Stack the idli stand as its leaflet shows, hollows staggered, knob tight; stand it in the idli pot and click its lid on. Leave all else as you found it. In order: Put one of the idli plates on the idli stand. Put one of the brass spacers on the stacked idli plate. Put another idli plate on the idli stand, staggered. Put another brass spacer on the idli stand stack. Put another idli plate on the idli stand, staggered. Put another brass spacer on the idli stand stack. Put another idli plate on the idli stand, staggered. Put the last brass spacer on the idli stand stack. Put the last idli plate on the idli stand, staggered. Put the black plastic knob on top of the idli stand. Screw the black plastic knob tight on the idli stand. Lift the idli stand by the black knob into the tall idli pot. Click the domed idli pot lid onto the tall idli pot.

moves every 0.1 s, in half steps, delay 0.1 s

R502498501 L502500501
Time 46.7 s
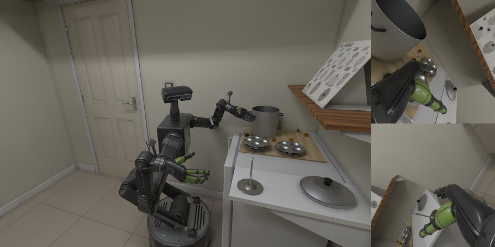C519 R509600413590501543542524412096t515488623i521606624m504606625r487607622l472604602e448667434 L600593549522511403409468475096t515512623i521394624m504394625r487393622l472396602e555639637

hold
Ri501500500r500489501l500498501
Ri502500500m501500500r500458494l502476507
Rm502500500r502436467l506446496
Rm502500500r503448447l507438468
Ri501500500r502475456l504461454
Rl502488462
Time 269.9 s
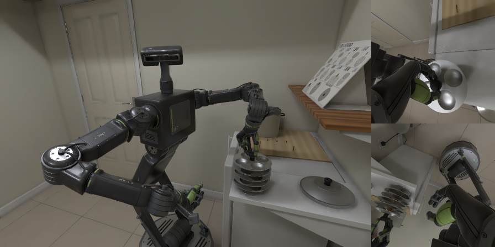C519 R510616394560495580496599509016t515531624i523563625m506563625r490540566l479539560e410565365 L569601434509594467524466409031t516476625i524430625m507431625r490457556l478458551e585546498

Lt499507500i500494500m500494500r500501503l501502505
Lt499504500i500497500r500502507l500501504
Ll500501503
Lr500500504l500500502
L501496503498496499500r500500502
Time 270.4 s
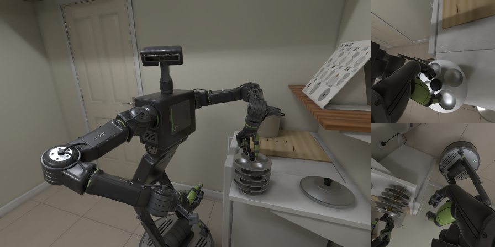C519 R510616394560495580496599509016t515531624i523563625m506563625r490540566l479539560e410565365 L569602434509594467525466409046t515484625i524422625m507423625r490459561l478460555e585546498

L499498502498476499500r500500502l500500502
L496498502498452499500
L494500501498422499500r500500502l500500502
L494500498498398499500e503500507
L495500497498390499500l501500501
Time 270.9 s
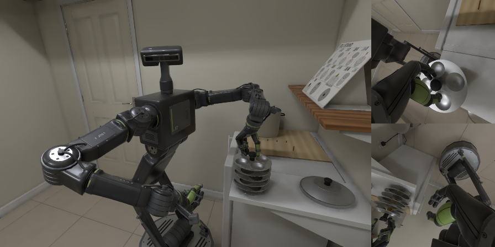C519 R510616394560495580496599509016t515531624i523563625m506563625r490540566l479539560e410565365 L569601434520594472555466424046t515484625i524423625m507423625r490459565l478460558e585547498

L495498497498388499500e506496520
L495500497498386499500l501501501
L498498496497388498500e506488528
L499498497497388498500
L502498497498386499500e502476530
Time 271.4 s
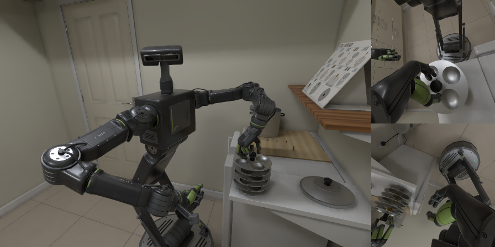C519 R510616394560495580496599509016t515531624i523563625m506563625r490540566l479539560e410565365 L569602433534594504593466510046t515483625i524423625m507423625r490459566l479461560e586545504

L504500498498386499500
L504498498497386498500
L504498500497386498500e495464523
L506498502498388499500
L508496503498386499500
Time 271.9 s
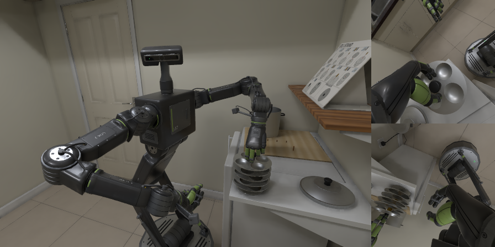C519 R510616394560495580496599509016t515531624i523563625m506563625r490540566l479539560e410565365 L569602433513594532536466587046t515483625i524423625m507423625r490459566l479461560e586538512

L507496504498386499500e486458500
L507496504497386498500e479450492
L506496506497386498500e477456483
L505498508498386499500e479464477
L505498508498386499500e477468469
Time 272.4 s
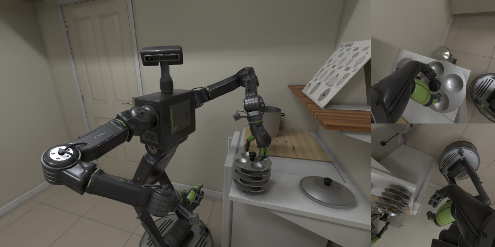C519 R510616394560495580496599509016t515531624i523563625m506563625r490540566l479539560e410565365 L570601433482594528450466580046t515483625i524423625m507423625r490459566l479461560e582526512

L502496508499386497500e478470464
L501496510499386497500
L502496508498386499500e477480462
L501498510498392499500
L497498508498412499500
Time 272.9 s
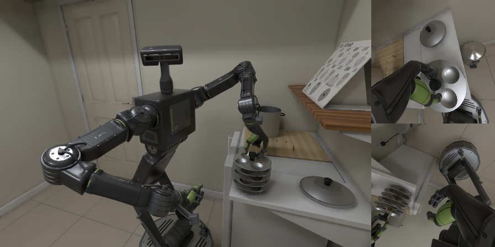C519 R510616394560495580496599509016t515531624i523563625m506563625r490540566l479539560e410565365 L570601434466594494407466484046t515483625i524423625m507423625r490459566l479461560e576519503

L498498506500436500500
L500498504500466500500
L500498504500488500500
hold
hold
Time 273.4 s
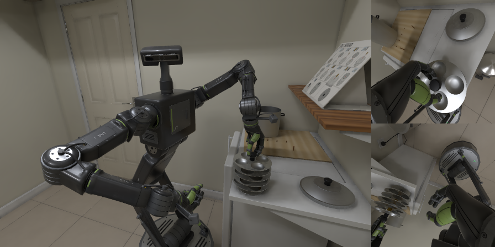C519 R510616394560495580496599509016t515531624i523563625m506563625r490540566l479539560e410565365 L570601434473594478427466441046t515483625i524423625m507423625r490459566l479461560e574518499

L499498502t500494500i499506500m500505500
L499498502500502500500t500488500i499512500m500511500
Lt500496500i499502500m500501500
Lt501487498i500506499m499505499r500500498l500499498
Lt502479493i499510497m499509496r500500497l500500497
L501498503500504500500t503469489i499517496m499516495
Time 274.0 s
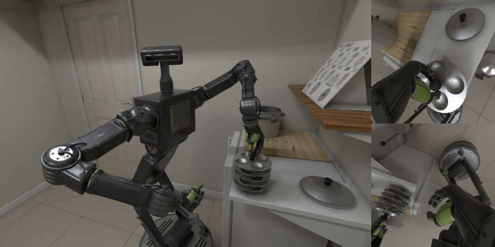C519 R510616394560495580496599509016t515531624i523563625m506563625r490540566l479539560e410565365 L570601434473594479427466441032t515476624i523429625m506428625r490459566l479461559e574518499

L501498503500522500500i498516496r500500497l501500497e499496502
L502498501500544500500i498517496r500500497
L503498499500572500500l501499498
L502500497501594503500r500500497l500500498
L500500496501602503500t502473490i498515495m500511496l500500498e518516531
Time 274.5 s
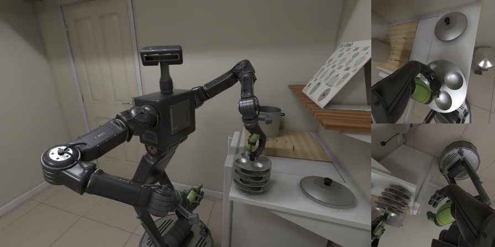C519 R510616394560495580496599509016t515531624i523563625m506563625r490540566l479539560e410565365 L570601434468594489411466468027t515473624i524431626m505432624r490459561l479460555e575518502

L499500494501604503500t502475492i498513496m500510497r500500497l500500498
L496500495501604503500t502477492i498512496m501509497r500499497l500499498
L493500496501604503500t502478493i498511497m501508497e521526527
L493500496501604503500t502479493e517526522
L490500496501604503500r499499499l500499499e519534519
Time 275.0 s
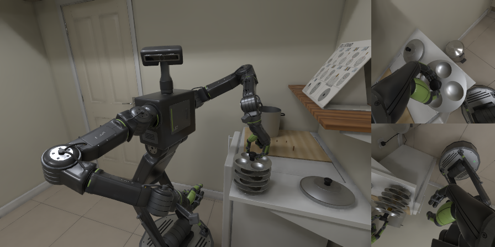C519 R510616394560495580496600509016t515531624i523563625m506563625r490540566l479539560e410565365 L570601434472594520424466555027t515474624i524431625m506432624r490459557l479460552e581524510

L489500498501604503500e519538515
L488502500501604503500t503476492i499512497m500509497r499499499l500499499e517540506
L487502501501604503500t504474491m500510497r500499499e514540500
L489500502501604503500t504473491i499512497e513544494
L490500505502604504500e510540485
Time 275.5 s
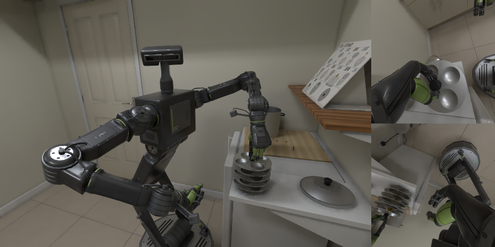C519 R510616394560495580496600509016t515531624i523563625m506563625r490540566l479539560e410565365 L570601433498594534494466594027t514474624i523432625m506432624r490458556l478458551e585534513

L489500507503606502500e507538478
L489500507503606502500t503474492e503532473
L490500508503604502500e500530469
L490500508503604502500t503475492i498511497m500507498e497522467
L492500509503606502500t502476492i498510497e495518466
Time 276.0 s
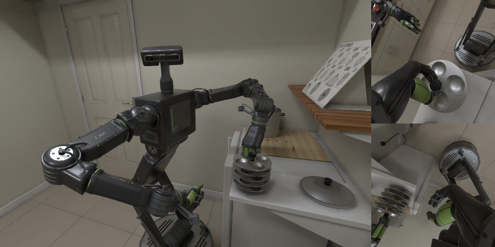C519 R510616394560495580496599509016t515531624i523563625m506563625r490540566l479539560e410565365 L569601433530594517579465550027t515475624i524433625m506433624r490457556l478458551e587543508

L494500510503606502500t502477493i498509498m500506499e494514468
L496500510503606502500t501477493e493510470
L499498509503604502500t501476492e492506471
L499498509503604502500t500477493m500505498e493506474
L502500508504606500500e493504477
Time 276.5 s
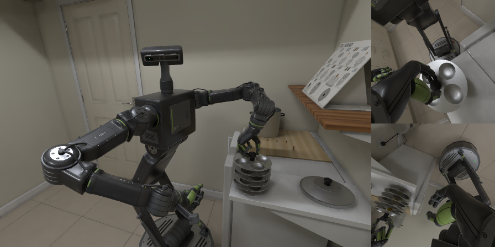C519 R510616394560495580496599509016t515531624i523563625m506563625r490540566l479539560e410565365 L569601434531594485586465462027t517475624i523432625m506433625r490457556l478458551e586546501

L503500507503602499500
L501498506503582499500
L501498506503560499500t498478493i499512497m500507498
L500500504503534499500
hold
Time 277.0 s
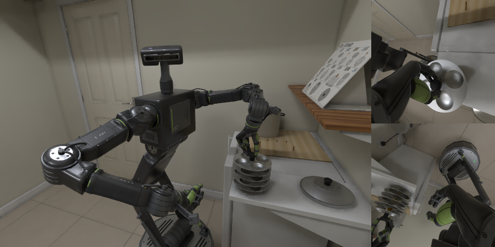C519 R510616394560495580496599509016t515531624i523563625m506563625r490540566l479539560e410565365 L569601434511594467531465411027t517474624i524431626m506432624r490457556l478458551e585547498

hold
Lt499483495i498509497m500506498
Lt499494499i499503500m500502500
Lt500501500i500499500m500499500
Lt500503500i500497500m500497500
Lt500505500i500495500m500495500
L499498502t499509500i500492500m500490501r500500503l500501504
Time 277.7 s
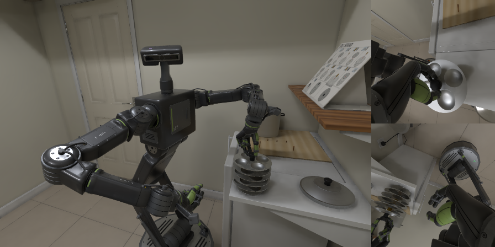C519 R510616394560495580496599509016t515531624i523563625m506563625r490540566l479539560e410565365 L569601434510594467526466410031t517476624i524429626m506431625r490457556l478458551e585547498

Lt499507500i500494500m500494501r500501504l500501503
Lt499504500i500498500m500497500r500502507l501502506
Lr500501504l500500503
L500498504t499500500r500499504l500500503
L500498504500496500500r500500502l500500502
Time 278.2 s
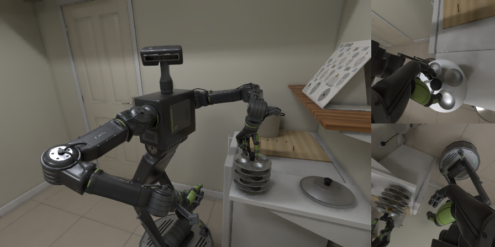C519 R510616394560495580496599509016t515531624i523563625m506563625r490540566l479539560e410565365 L569602434510594467526466410046t516484624i524423626m506423625r490459562l478460556e585547497

L498498503500476500500r500500502e498496499
L496500502498450499500
L496500500498420499500r500501501l500500501
L494498498498400499500r500501501e504500509
L494498498497390498500
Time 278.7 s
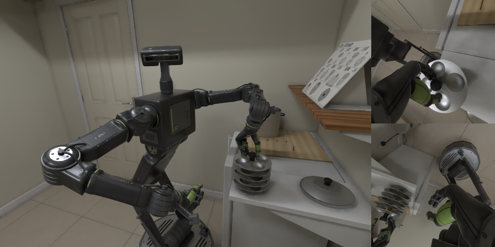C519 R510616394560495580496599509016t515531624i523563625m506563625r490540566l479539560e410565365 L569602434521594473556466425045t515484624i524423626m506423625r490459565l478460558e585547498

L497498498497388498500r500500501e507494523
L497500498498390499500l501501501
L498500496498388499500e504484527
L499500497497386498500
L501498498497388498500
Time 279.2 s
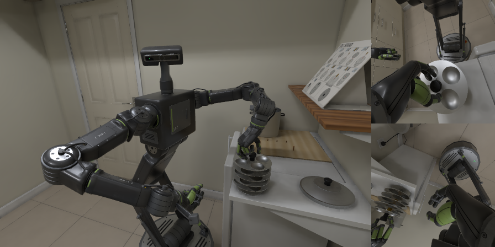C519 R510616394560495580496599509016t515531624i523563625m506563625r490540566l479539560e410565365 L569602434534594505593465511045t515484624i524423626m506423625r490460566l479461560e586545504

L504498498498388499500e501474529
L504498498498388499500
L506496499497388498500
L506496502497388498500e492462516
L507498504498388499500
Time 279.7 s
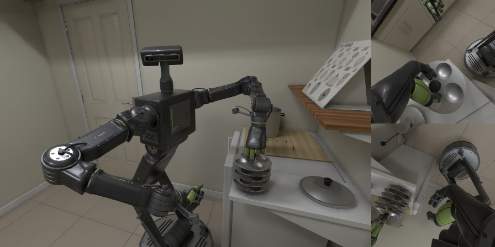C519 R510616394560495580496599509016t515531624i523563625m506563625r490540566l479539560e410565365 L569602433513594532536465587045t515484624i524423626m506423625r490460566l479461560e586538511

L505498503499388497500
L505498503498388496500e480454490
L507496504498386496500
L505496508498388499500
L505496508498388499500e478466472
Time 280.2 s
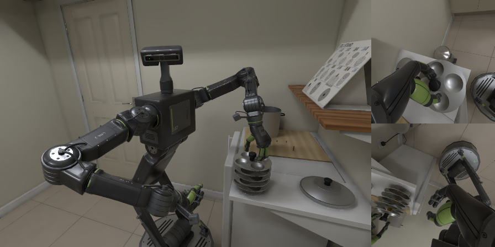C519 R510616394560495580496599509016t515531624i523563625m506563625r490540566l479539560e410565365 L570602433479594527441466574045t515484624i524423626m506423625r490460566l479461560e582527511

L504496509498386496500e475466465
L502496508498388496500e476474463
L501498510498388499500
L501498510498392499500e479486463
L497498508499412497500
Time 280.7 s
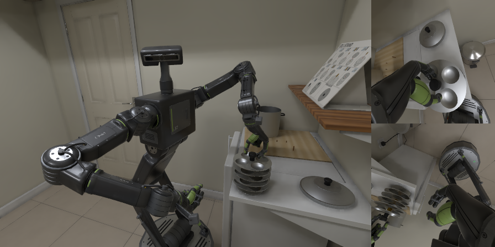C519 R510616394560495580496599509016t515531624i523563625m506563625r490540566l479539560e410565365 L570602434466594495407466485045t515484624i524423626m506423625r490460566l479461560e577519503

L498498506499436497500
L500498504500466500500
L500498504
hold
L498498503500500500500
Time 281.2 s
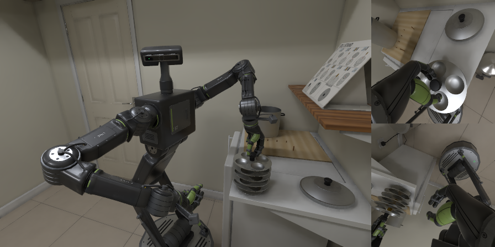C519 R510616394560495580496599509016t515531624i523563625m506563625r490540566l479539560e410565365 L570602434473594479426466442045t515484624i524423626m506423625r490460566l479461560e574518499

hold
hold
L502498501497502501500t500494500i500507500m500505500
Lt500497500i500502500m500501500
Lt501487498i499507499m500505499r500500498l500500498
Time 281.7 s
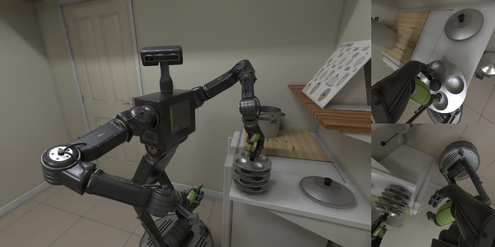C519 R510616394560495580496599509016t515531624i523563625m506563625r490540566l479539560e410565365 L570602434473594479425466443040t515481624i524426626m506426625r490460566l479461560e574518499

Lt500496500i500506500m500504500r500501500l500499500
Lt500497500i500505500r500500501l500500501
L501498503500504500500t499504501i500499500m500503501r500500501l500500501
L499498502500522500500m500504500
L500498500499544502500m500502500
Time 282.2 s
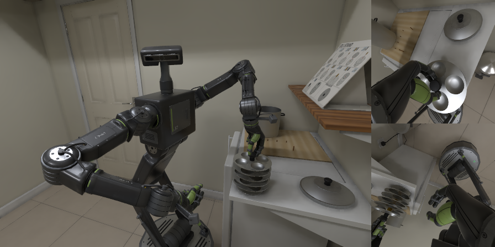C519 R510616394560495580496599509016t515531624i523563625m506563625r490540566l479539560e410565365 L570602434472594480424466445033t515478625i524430626m506430625r490460566l479461560e574518499

L501498498499572502500t501487497i499508499m500505498r500500498l500500499e512506519
L500498496500594500500t502475493i499514497m500510496r500500497l501500497
L499500494502602501500t503468489i498517495m500514494r500500497
L497500493501602503500t502479494i499513497m500510497r500500497e520520529
L496500495499604502500r500500497l501500497
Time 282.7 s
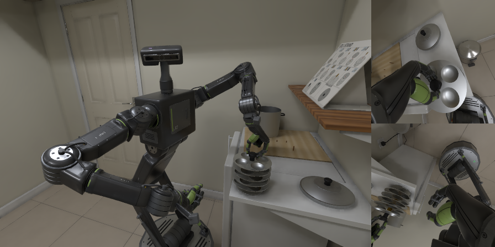C519 R510616394560495580496600509016t515531624i523563625m506563625r490540566l479539560e410565365 L570601434466594505407465514027t515474624i524432625m506432624r490460563l479461557e578521505

L493500496500604500500t503477492i499513496m500510496r500500497
L490500496502604501500t504474491i498514496m500512495r500500497
L490502496501604503500t504472490i498516495m500513495r500500497l500500498e517534518
L489502498501606503500t504473491l500500498e516534512
L487500501501606503500i498514496m500512496r500499498e515536507
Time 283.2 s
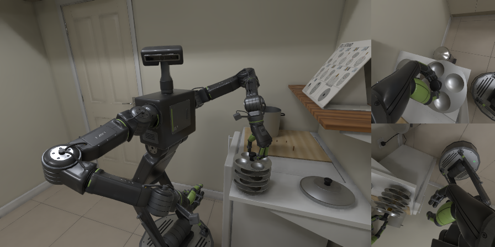C519 R510616394560495580496599509016t515531624i523563625m506563625r490540566l479539560e410565365 L570601433486594531460466585026t514474624i524433625m506433624r491460559l479461554e583528512

L489502502501604503500t505474491m500511496l500499498
L488502504501604503500t505476493i498513497m500510497r499499499
L489502507501604503500t504477493i498511497m500509497r499499499
L489502507503604502500t504478494m500508497l500499499e506534480
L490502508503604502500t503480494i498510497m500507497r500499499e502530471
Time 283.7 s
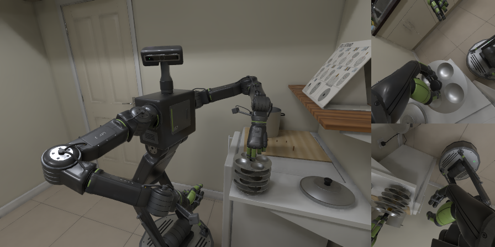C519 R510616394560495580496599509016t515531624i523563625m506563625r490540566l479539560e410565365 L570601433518594528548467581027t515475624i524433625m506434625r490459557l479460551e587539512

L492502509503606502500t503481495i499509498m500506498r500499499e500524474
L494502510502606504500t502482496l500499500e498522470
L495500511503604502500t501481495r500498499e496520469
L497500512503604502500e494514468
L500500512503604502500
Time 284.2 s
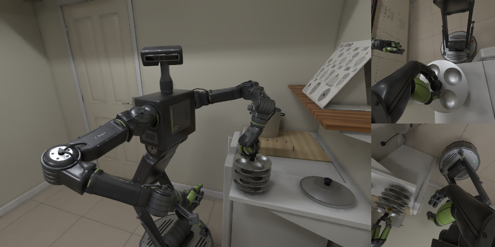C519 R510616394560495580496599509016t515531624i523563625m506563625r490540566l479539560e410565365 L569601433534594504593466514027t517475625i524433626m506434625r490458556l478458551e586545505

L501500510502604501500t500483495m500505498
L502500508502604501500e493506477
L505500508503604499500
L506500506503602499500t500482495i498511497
L504500505503584499500e496498488
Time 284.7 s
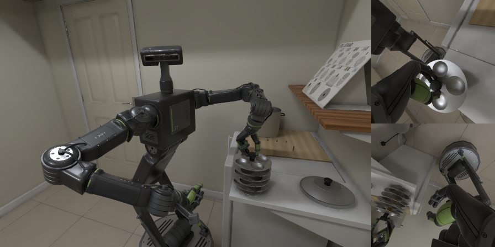C519 R510616394560495580496600509016t515531624i523563625m506563625r490540566l479539560e410565365 L569601434520594471556465425027t517474624i524432626m506433625r490457556l478458551e585547499

L502500504503560499500t500481495i498513497m500508498
L502500501503532499500t500480494i498513496
hold
Lt500481495m500508497
L499500502
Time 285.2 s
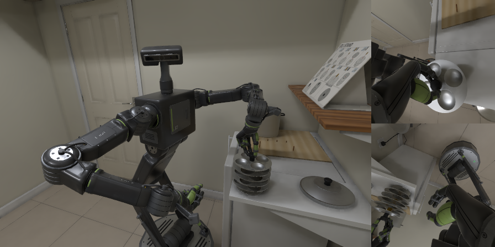C519 R510616394560495580496599509016t515531624i523563625m506563625r490540566l479539560e410565365 L569601434508594467524466409026t517474624i524432626m506433625r490457556l478458551e585547498

Lt500486497i498510498m500506498
Lt500495499i499503500m500502500
Lt500501500i500499500m500499500
Lt500503500i500497500m500497500
Lt500505500i500495500m500495500
Lt499509500i500492499m500490500r500502504l501502502
Lt499507500i500493499r500501503l500501503
Lt499504500i500497499m500496500r500502507l501502506
Lr500501504l500501505
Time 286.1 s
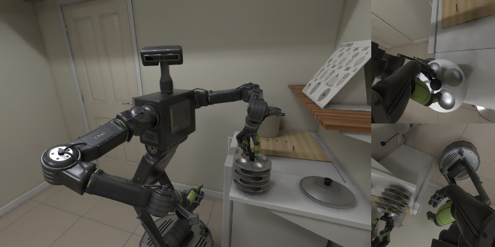C519 R510616394560495580496599509016t515531624i523563625m506563625r490540566l479539560e410565365 L569602434509594467524466409042t516481624i524424626m506425625r490458558l478459552e585547498

Ll500501502
L501498503500496500500r500500502l500500502
L499498502500476500500
L494500501498450499500r500500502
L493500500498422499500r500500502l500500502e501498503
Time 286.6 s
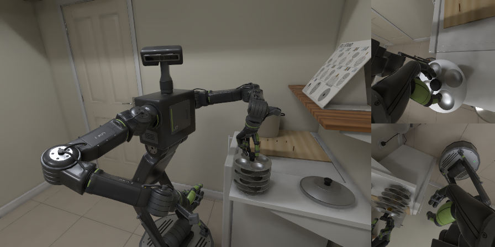C519 R510616394560495580496599509016t515531624i523563625m506563625r490540566l479539560e410565365 L569602434511594468531466411046t516483624i524423625m506423625r490459564l478461558e585547498

L496500500498398499500
L497498498498388499500r500501501e505498515
L495500497498388499500r500501501l501500500
L495500497497388498500e507494523
L497500498498388499500
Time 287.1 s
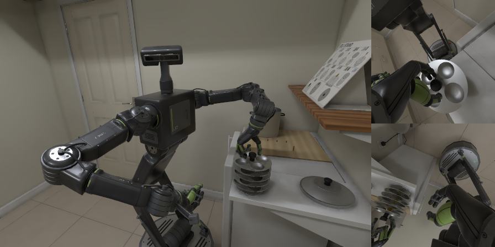C519 R510616394560495580496599509016t515531624i523563625m506563625r490540566l479539560e410565365 L569602433533594490589466471046t516483624i524423625m506423625r490460566l478461560e586547501

L499498497498386499500e505484529
L502498497497386498500
L504498498497386498500e501472532
L506498499498388499500
L506498499498388499500e494464520
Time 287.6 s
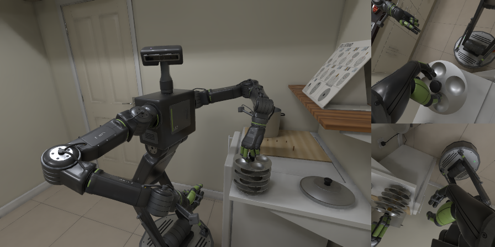C519 R510616394560495580496599509016t515531624i523563625m506563625r490540566l479539560e410565365 L569602433525594523568466564046t516483624i524423625m506423625r490460566l479461559e587542509

L504498500498386499500
L505498503497386498500
L507498504497386498500e485454502
L507496504498386499500e480452490
L506496506498386499500e480458483
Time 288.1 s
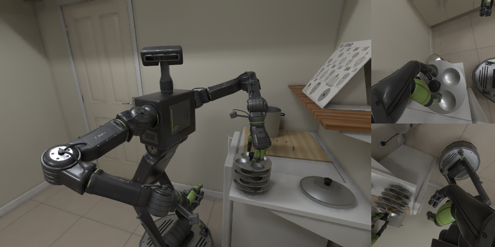C519 R510616394560495580496599509016t515531624i523563625m506563625r490540566l479539560e410565365 L569602433492594533477466591046t516483624i524423625m506423625r490460566l479461559e584531513

L505498508498386499500e479464477
L505496508499386497500e478468472
L504496509499386497500e478472464
L502496508498388499500e477476462
L501498510498388499500
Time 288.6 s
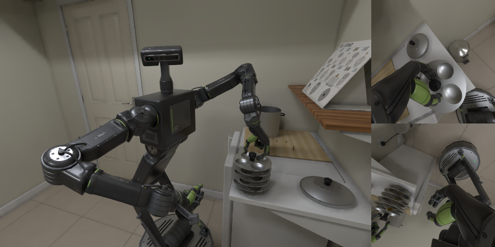C519 R510616394560495580496599509016t515531624i523563625m506563625r490540566l479539560e410565365 L570602434467594508409466524046t516483624i524423625m506423625r490460566l479461559e579522507

L499498509499390497500
L497496508499410497500e483490468
L498498506498436499500e486492477
L500498504500464500500
L500498504
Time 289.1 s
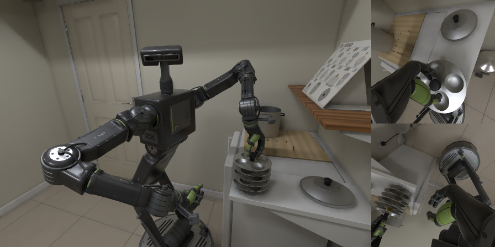C519 R510616394560495580496599509016t515531624i523563625m506563625r490540566l479539560e410565365 L570602434473594479424466445046t516483624i524423625m506423625r490460566l479461559e574518499

hold
hold
Lt499494500i500505500m500506500
Lt499488500i500511500m500512500
Li500511500
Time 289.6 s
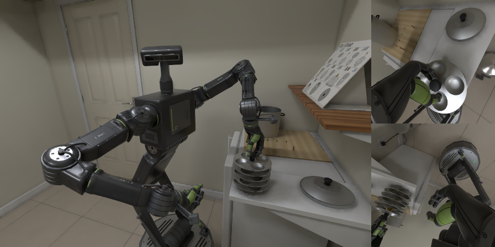C519 R510616394560495580496599509016t515531624i523563625m506563625r490540566l479539560e410565365 L570602434473594479427466441040t515481624i524425625m506426625r490460566l479461559e574518498

Lt501493499i499503500m500503499r500500499
Lt502485496i499505499m500506497r500500497l500500498
L499496502499504502500t503473491i498510497m500511495
L501498503500522500500t503472490i498512497m500513495r500500497l500500497
L502498501500546500500t503471489i498516495m500516494r500500497
